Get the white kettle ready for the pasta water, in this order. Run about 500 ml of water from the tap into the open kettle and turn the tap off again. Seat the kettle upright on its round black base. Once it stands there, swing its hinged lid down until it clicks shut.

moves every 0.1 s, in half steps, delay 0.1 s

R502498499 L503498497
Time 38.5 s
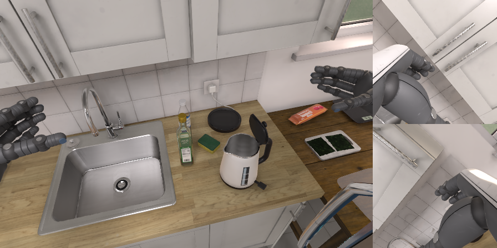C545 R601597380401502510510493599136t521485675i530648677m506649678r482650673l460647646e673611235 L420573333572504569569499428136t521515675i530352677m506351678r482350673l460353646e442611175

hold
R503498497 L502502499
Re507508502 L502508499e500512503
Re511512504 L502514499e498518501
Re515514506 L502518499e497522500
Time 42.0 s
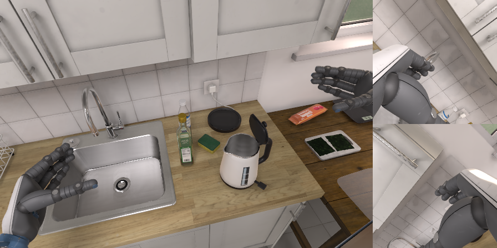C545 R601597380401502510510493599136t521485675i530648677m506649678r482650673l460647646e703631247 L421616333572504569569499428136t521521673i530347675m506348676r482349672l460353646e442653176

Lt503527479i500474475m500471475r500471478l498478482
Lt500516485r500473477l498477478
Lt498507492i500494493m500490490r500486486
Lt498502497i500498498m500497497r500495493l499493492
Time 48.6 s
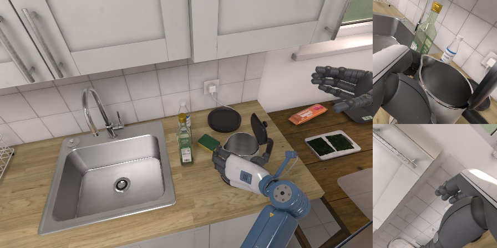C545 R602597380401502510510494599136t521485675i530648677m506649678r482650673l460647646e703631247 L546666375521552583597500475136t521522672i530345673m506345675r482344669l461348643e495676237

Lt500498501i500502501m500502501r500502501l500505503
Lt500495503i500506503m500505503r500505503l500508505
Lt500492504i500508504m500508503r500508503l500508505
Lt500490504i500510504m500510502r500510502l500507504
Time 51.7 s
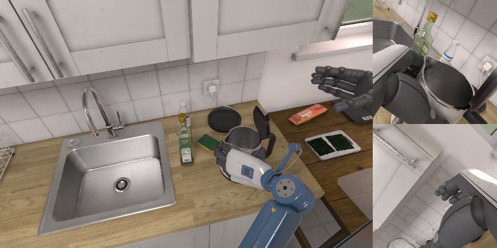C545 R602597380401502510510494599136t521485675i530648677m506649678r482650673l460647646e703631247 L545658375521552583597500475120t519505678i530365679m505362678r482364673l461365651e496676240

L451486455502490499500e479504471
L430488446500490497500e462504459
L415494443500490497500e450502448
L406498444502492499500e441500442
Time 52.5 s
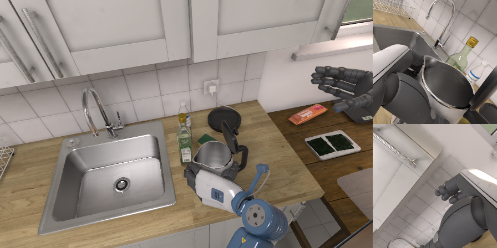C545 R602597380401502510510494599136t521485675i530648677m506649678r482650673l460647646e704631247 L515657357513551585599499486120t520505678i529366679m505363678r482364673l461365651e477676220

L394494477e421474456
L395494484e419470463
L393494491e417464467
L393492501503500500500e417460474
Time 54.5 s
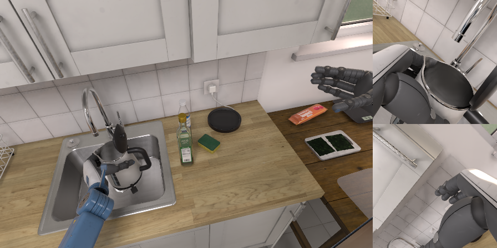C545 R601597380401502510510494599136t521485675i530648677m506649678r482650673l460647646e703631246 L416680385535549580592498460120t520505678i529366679m505363678r482364673l461365651e414640214

L459584520500508500500e510510544
L469576512497506500500
L478562508497504500500
L487542503
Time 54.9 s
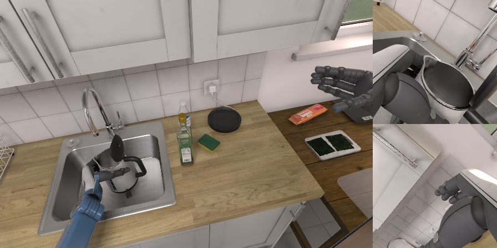C545 R601597380401502510510494599136t521485675i530648677m506649678r482650673l460647646e703631246 L407699390542548577588498452120t520505678i529366679m505363678r482364673l461365651e415641222

L493528498500500500500
L496518498
L497516500499500498500
L497510500
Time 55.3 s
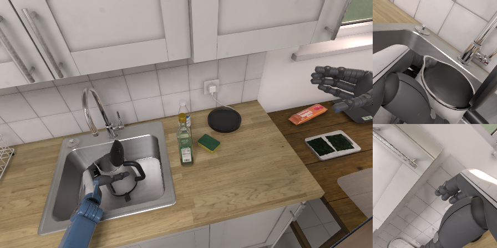C545 R601597380401502510510494599136t521485675i530648677m506649678r482650673l460647646e703631246 L405706391543548576587499451120t520505678i529366679m505363678r482364673l461365651e418643225

L499506498499500498500
L499506496
hold
hold
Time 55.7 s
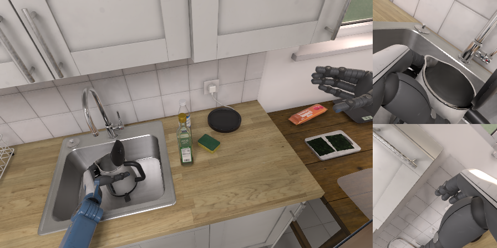C545 R602597379401502510510494599136t521485675i530648677m506649678r482650673l460647646e703632246 L405707391543549576587500451120t522505678i530366679m506363678r482365673l461365651e418643226

Lt502463503i499518502r500507501
hold
R499498498t500501501i500499501m500498500r500498500l500499501
R493502503t500505501i500495501m500495500r500495500l500496502
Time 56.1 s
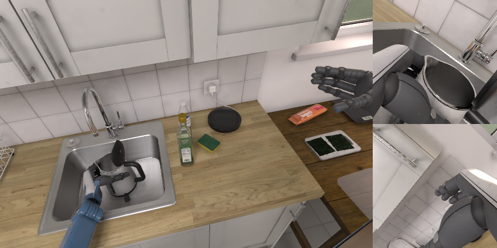C545 R602597380401502510510494599136t521485675i530648677m506649678r482650673l460647646e703631246 L404707391543549576587500451120t522506678i530366679m506364678r483365673l461365651e418643226

R482506512502498499500t500508501i500492501m500492500r500492500l500494503
R462510526503494500500t500509501i500492500m500490500r500491500l500494503
R443516538504492499500t500510500i500497498m500490500r500490500
R425522547504492499500t500510500i500498498m500490500r500490500l500497502e521498612
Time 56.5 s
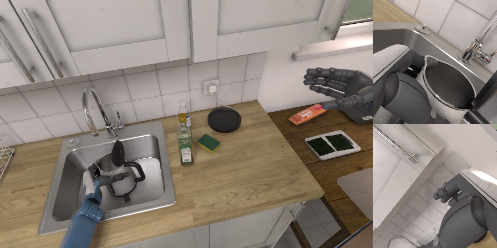C545 R595599384400502507507492599121t522495677i530636680m506639678r482639673l460640649e704633253 L404707391543549576587500451120t522506678i530366679m506364678r483365673l461365651e418643226

R415522551504492499500t500510500i500496499m500490500r500490500l500496502e522490626
R407520547506490498500t500510500i500493500m500489500r500490500l501495502e517484635
R406518543505492496500t500511500i500490500m500489500r500489500l501494503e510480633
R411514536505494496500t500511500i500490500m500489500r500489500l500494503e508472627
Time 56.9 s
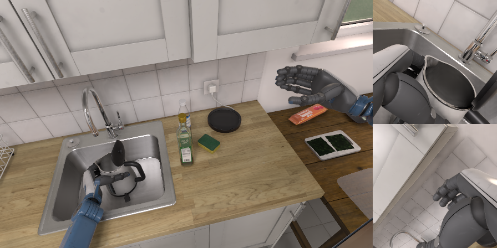C545 R576604395400502499498488599098t522508677i530629678m506625678r482626673l461635652e706634279 L404707391543549576587500451120t522506678i530366679m506364678r483365673l461365651e418644226

R417510528505494496500t500511500i500490500m500490500r500489500l500493503e494480613
R419510521503494495500t500510500i500490500m500490500r500490500l500492502e465516590
R418506520503494495500t500509500i500490500m500490500r500490500l500490501e438548570
R415502519506496495500t500508500i500489500m500495500r500495500l500491500e418572558
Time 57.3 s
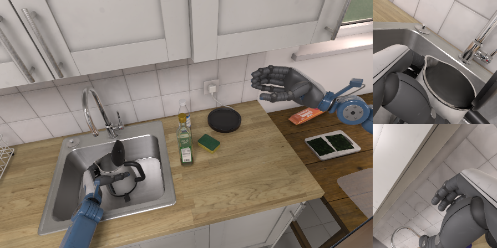C545 R557608401400504493493485599070t522522677i530616678m506611678r482611673l461623656e705629304 L404707391543549576587500451120t522506678i530366679m506364678r483365673l461365651e418644226

R407498516506496495500t500502500i500495500m500496500r500496500e399584550 L499504496
R399496512505494493500t500502500i500495500l500495499e384590547
R394492509505496493500i500498500m500499500l500493499e376582546
R391490505506496495500t500510498i500493499m500497499l500493500e371574545
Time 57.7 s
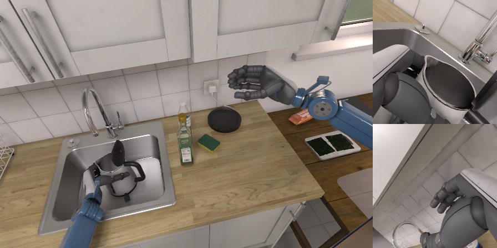C545 R537608404401508488487481597058t522527677i529607678m506606678r482606673l461614655e687643317 L404707391543549576587500451120t522506678i530366679m506364678r483365673l461365651e418644226

R390488501506498495500t500501500i500498500m500499500l500501500e368564540
R391486498505498493500t500504500i500497500m500498500l500499500e368554537
R391484495505500493500t500496501i500502500m500501500e367546533 Lt501463503m500512501
R390484494507500492500m500501500e368538527
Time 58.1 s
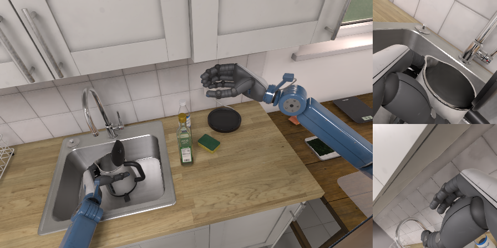C545 R513607405402512486483478596051t522531676i529603678m506604678r482606673l461610655e661656326 L404707391543549576587500451120t522506678i530366679m506364678r483365673l461365651e418644226

R391482493507502492500l500499500e365532521
R393482491504504492500e367524517
R392484490505506491500e366520513
R392486490505506491500e365512508
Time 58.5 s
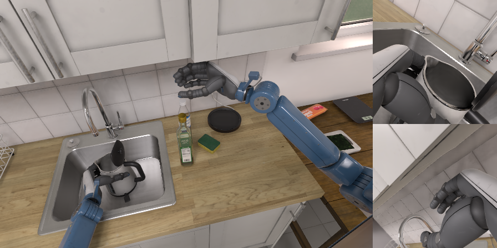C545 R489605404403519487482476595055t521528677i529605678m506605678r482606673l461609655e635662331 L404707391543549576587500451120t521506678i530367679m506364678r483365673l461365651e418643226

R391488493505508491500e370504505
R391490495506510488500e392488523
R392496497504512486500e415472541
R394504503504516486500e424464549
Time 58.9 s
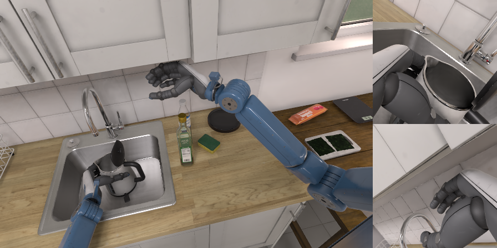C545 R465604404404527493485473595055t521528677i529605678m506605678r482606673l461608655e610662334 L404707391543549576587500451120t521506678i530367679m506364678r483365673l461365651e418643226

R398516510505518483500e426460549
R401526518503520482500e428454548
R409538527502524483500e432448547
R420550534501526482500e434448543
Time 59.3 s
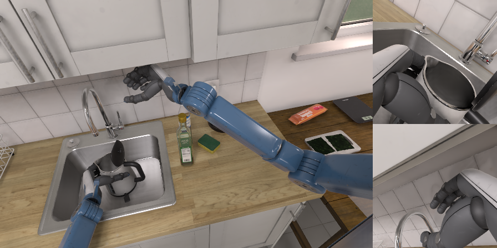C545 R443610408408539506494472596055t522528677i529605678m506605678r482606673l461608655e594654344 L404707391543549576587500451120t521506678i530367679m506364678r483365673l461365651e418643226

R433562541501526482500e427462521
R442566546501526482500e418476494
R449572549501524482500e415482481
R454576548498524481500e418476484
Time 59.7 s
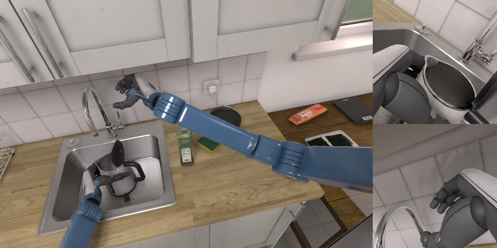C545 R429625419417551522508471595055t522528677i529605678m506605678r482606673l461608655e580646349 L404707391543549576587500451120t521506678i530367679m506364678r483365673l461365651e418643226

R459582548496524483500e434458510
R464582547497522484500e445436534
R471582549497522484500e446424541
R475580549496520485500e439420536
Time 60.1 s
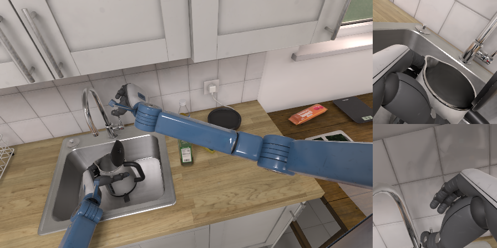C545 R421643430428561533519471594055t522528677i529605678m506605678r482606673l461608655e567638350 L404707391543549576587500451120t521506678i530367679m506364678r483365673l461365651e418643226

R483564539496516488500e440430525
R490544529497512490500e449444510 L502504496
R494526515497508493500e460460501
R499514506e470472504
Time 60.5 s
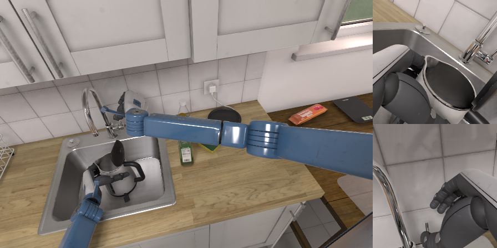C545 R418657439437567540527471592055t522528677i529605678m506605678r482606673l461608655e557625356 L404707391543549576587500451120t521506678i530367679m506364678r483365673l461365651e418643226

R501502502499502498500
hold
L505504496
Lt502464503i498517501
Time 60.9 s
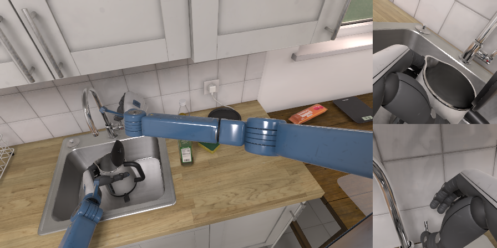C545 R418658440438568540529472592055t522528677i529605678m506605678r482606673l461608655e555622357 L404707391543549576587500451120t521506678i530367679m506364678r483365673l461365651e418643226

hold
L502504496
R506496498
hold
hold
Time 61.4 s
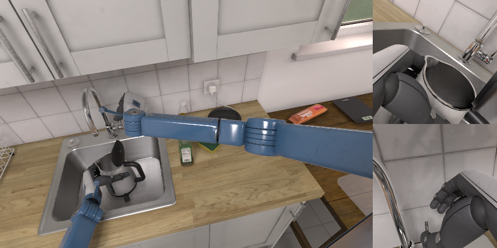C545 R418658440438568540528472592055t522528677i529605678m506605678r482606673l461608655e555622357 L404707391543549576587500451120t521507678i530367679m506364678r483366673l461365651e418644225

R504496499
hold
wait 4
R502496499e485510481
Re479522468
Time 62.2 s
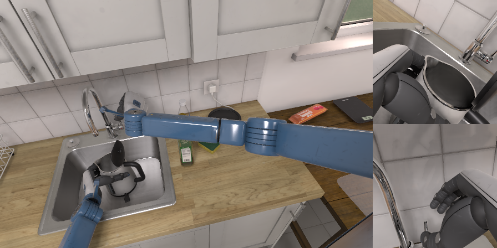C545 R418658440438568540528472592055t522528677i529605678m506605678r482606673l461608655e556622357 L404707391543549576587500451120t521507678i530367679m506364678r483366673l461365651e418644225

R503498497e479528461
Re479524461
R504498499e476522460
Re473520460
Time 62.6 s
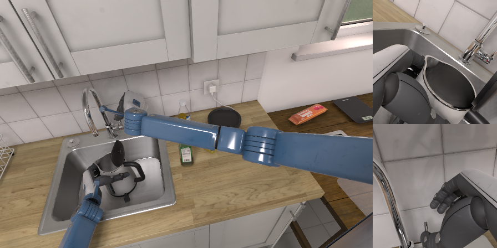C545 R418658439438568539528472592055t522528677i529605678m506605678r482606673l461608655e553628350 L404707391543549576587500451120t521506678i530367679m506364678r483366673l461365651e418643225

Re473518460
R504496499e470516460
Re470512460
Re474506467
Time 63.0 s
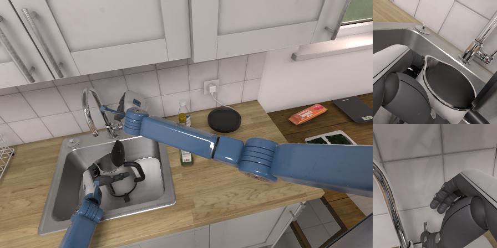C545 R418658439438568539527473592055t522528677i529605678m506605678r482606673l461608655e550634342 L404707391543549576587500451120t521507678i530367679m506364678r483366673l461365651e418644225

R503498500
hold
hold
hold
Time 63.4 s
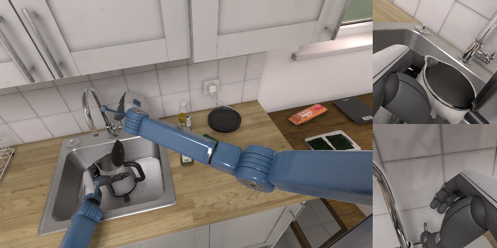C545 R418658440438568539528472592055t522528677i529605678m506605678r482606673l461608655e548635337 L404707391543549576587500451120t521507678i530367679m506364678r483366673l461365651e418644226

R500500500t500503500i500498500m500498500r500497500l500498500
R496504501t500506500i500495500m500495500r500494500l500494500e488478514
R491510505t500509500i500492500m500491500r500491500l500491500e488470523
R488518510t500510500i500490500m500490500r500490500l500490500e481460528
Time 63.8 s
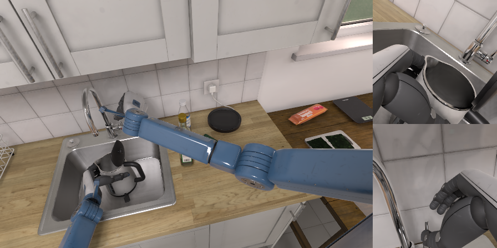C545 R417659440438568540528472592047t522533677i529601678m506601678r482601673l461604655e548634338 L404707391543549576587500451120t521506678i530367679m506364678r483366673l461365651e418643226

R482522512t500502500i500499500m499500500r500496500l500496500e473452524
R480524514t501514497i500493499m500497499r500496500l500496500e465444520
R485520510t500501500i500498500m500497500e466452512 L502504496
R492512506t499501500i500496500e471462508
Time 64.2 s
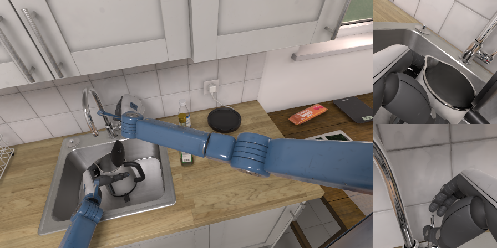C545 R412665443438568540529472592028t522545675i529593677m506595677r482593673l461596655e544626343 L404707391543549576587500451120t521507678i530367679m506364678r483366673l461365651e418643225

R497504503t499500500m500501500e477468506
R501500502t501516496i500492498m500497499e481474505
Rt500498500i500501500m500501500
R504498499t500504499i500497499m500497499
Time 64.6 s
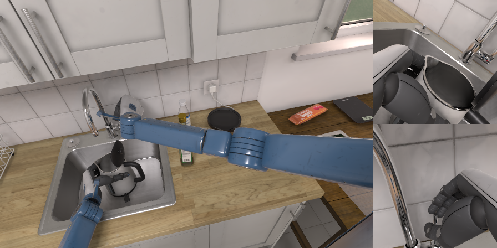C545 R411666445438568540529472592017t522551674i529588677m506592677r482592673l461595655e542622345 L404707391543549576587500451120t521507678i530367679m506364678r483366673l461365651e418643225

Rt499491503i500503502m500499501
Ri500502501m500499501
hold
R503496497t500498500
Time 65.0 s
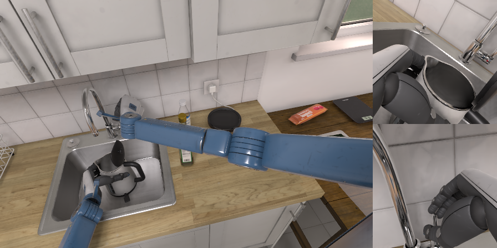C545 R411667445438568540528472592028t521542677i529591678m506591678r482592673l461595655e542622345 L404707391543549576587500451120t521507678i530367679m506364678r483366673l461365651e418643225

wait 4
R505496496
Rt500501500i500499500m500499500r500499500l500499500
Rt500505500i500496500m500495500r500495500l500495500
Ri500495500m500495500r500495500
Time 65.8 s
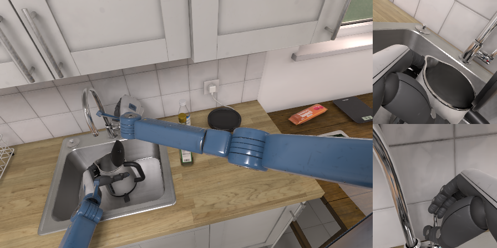C545 R411666444438568540528472592028t521542677i529591678m506591678r482592673l461595655e542622345 L404707391543549576587500451120t521507678i530367679m506364678r483366673l461365651e418643225

Rt500505500i500495500m500495500r500495500l500495500
Rt500504500i500495500m500495500r500495500l500495500
Rt500504500i500495500m500495500r500495500l500495500
Rt500504500i500495500m500495500r500495500l500495500
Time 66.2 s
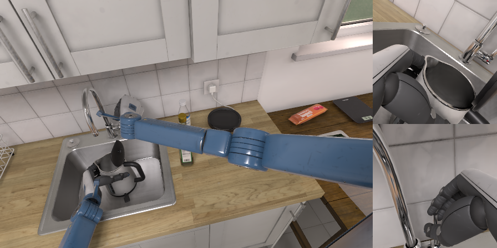C545 R411667444438568540528472592015t521548677i529585678m506584678r482585673l461588655e542622345 L404707391543549576587500451120t521507678i530367679m506364678r483366673l461365651e418643225

Rt500504500i500495500m500495500r500495500l500495500
Rt500505500i500494500m500495500r500495500l500495500
Rt500505500i500494500m500494500r500495500l500495500
Rt500504499i500498499m500498499r500494500l500494500
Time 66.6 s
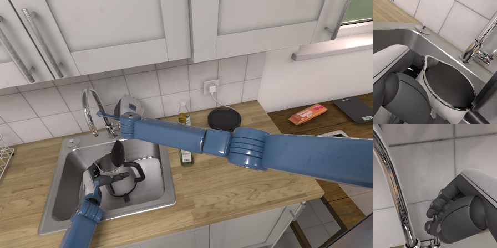C545 R411666444438568540528472592005t521552677i529578678m506578678r482579673l461581655e542622345 L404707391543549576587500451120t521507678i530367679m506364678r483366673l461365651e418643225

Rt502518493i500491496m500495497
Rt503532486i499485493m501492495 Lt503465503
Rt504537483i499482492m501489494
Rt503534484m501488494
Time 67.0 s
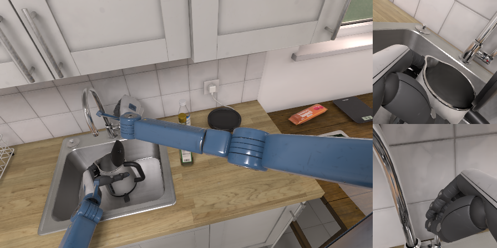C545 R411667444438568540528472592000t523557676i530574677m505577678r482573673l460575655e542622345 L404707391543549576587500451120t522507678i530367679m506364678r483366673l461365651e418644225

Rt502533485m501487494r500499500l500499500
Ri497484493
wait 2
R509496495t501520492i500490496m500492496
R510498490t500504499i501498499m500498499e497492505
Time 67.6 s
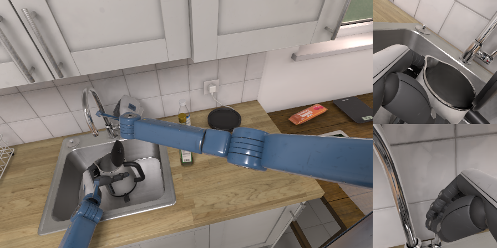C545 R410667444438568539528472592000t523558675i529574677m506577678r482572673l460574655e541622345 L404707391543549576587500451120t522507678i530367679m506364678r483366673l461365651e418644225

R511498481500500500500t500499500i501500500m501500500r500501500l500501500e502496506
R513498472499500498500m501500500e508504507
R515498462494500499500t499498500i499497499r500502500l500502500e515508509
R515498455494500499500i499495498m500497498r500502500l500502500e517506512 L503504495
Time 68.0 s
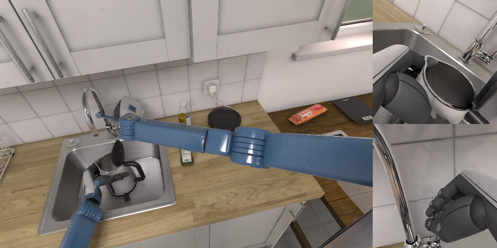C545 R411667441439569539528473592004t523557675i532581679m506584680r482573673l460575655e544623346 L404708391543549576587500451120t522507678i530367679m506364678r483366673l461365651e418644225

R515502449492500499500t500496500i498497497m500498497r500505500l500505500e518504513
R516506446492500499500t499492501i498501498m499500497r500509500l500508500e517502515 Lt501465503
R514510450492500499500i498500497m499497495r500511500l501509500e513498513
R516512456490500498500t499495501i498497497m500493495r500509500l500509500e510496512
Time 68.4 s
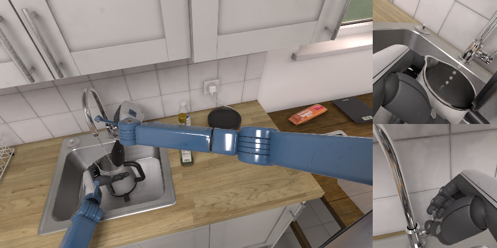C545 R413668432439571536528477593019t523551676i531590679m505593681r482580673l461583655e549624350 L404707391543549576587500451120t522507678i530367679m506364678r483366673l461365651e418644225

R515512465t499497500m501489494e506494511
R513510474494500499500t499498500i497492497m501485494l500503500e502494506
R512506483m501482493
Ri497491497m501481493
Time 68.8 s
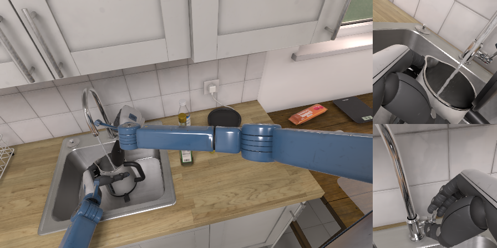C545 R414670428440572534528479594025t521547676i530590678m505597680r482587673l461590655e552624353 L404707391543549576587500451120t522507678i530367679m506364678r483366673l461365651e418644225

Ri498491497m501480492
Ri498490497m501483493
R507504492i498487497m500498500
Ri499485497m500507505
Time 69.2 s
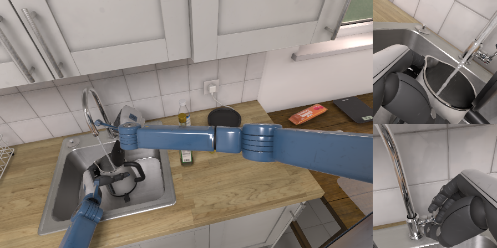C545 R414670427440572533528480594016t521547676i529592678m506576672r482587673l461590655e552624353 L404707391543549576587500451120t522507678i530367679m506364678r483366673l461365651e418644225

Ri499484496m500509505
Ri499483496m500507504
Ri498483495m500506502
Ri498482495m500506503
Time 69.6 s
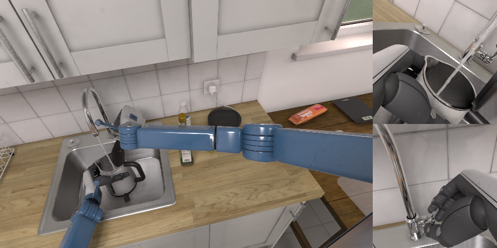C545 R414670427440572533528480594019t521547676i530591679m506583676r482587673l461590655e553624353 L404707391543549576587500451120t522507678i530367679m506364678r483366673l461365651e418644225

Ri498481494m500506502
Ri499480494m500506503
Ri499479493m500507502
Ri498478493m500507503
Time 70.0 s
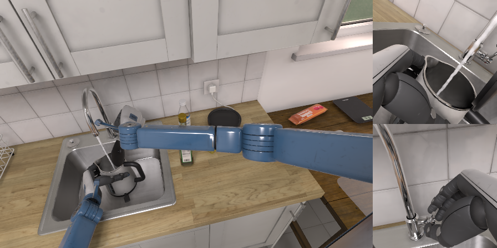C545 R415670427440572533528480594020t521547676i530591679m506585677r482587673l461590655e552624353 L404707391543549576587500451120t522507678i530367679m506364678r483366673l461365651e418644225

R505508496i498478493
R507510502e491486505
R508516509i498478492e492476512
R509522518m500507503e492474512
